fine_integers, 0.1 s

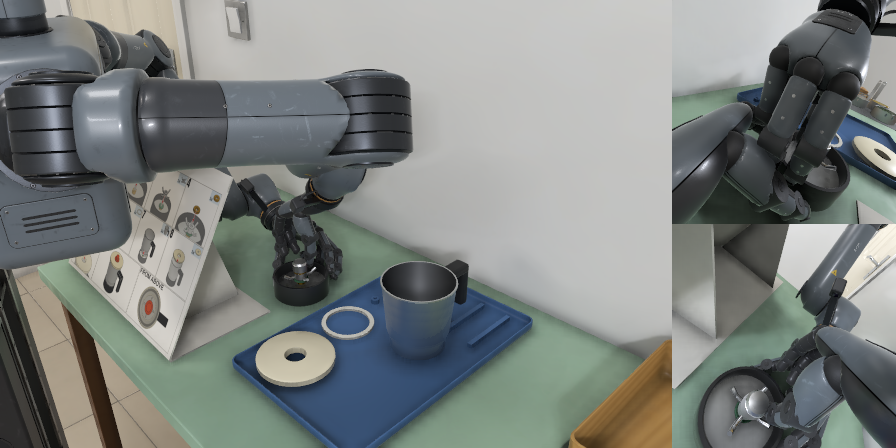R 397 110 59, -2 0 -100, -36 93 1, 38, tips 17 17 124, 26 76 125, 6 67 123, -13 40 67. L 405 102 22, -30 -79 -52, -91 40 -8, 85, tips 15 3 124, 28 -97 125, 6 -101 125, -13 -40 66. Base. Camera 140 -845 618, 29 84 -45, 94 -35 -4
39695,10956,5908,5660,-30689,-28,3847,1669,1683,12379,2622,7645,12512,560,6715,12265,-1307,3992,6673,40481,10250,2193,11722,-18864,7487,8548,1468,310,12372,2818,-9722,12514,560,-10055,12530,-1311,-4016,6620,0,0,0

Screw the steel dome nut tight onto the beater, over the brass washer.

40241,11846,6240,5273,-30793,-33,5359,1724,1651,12302,2630,7629,12512,560,9815,12465,-1328,4043,6638,40214,9005,2174,12107,-19105,7535,5729,1768,-1890,12572,2718,-8722,12614,560,-9255,12530,-1310,-4018,6365,13,-4,1
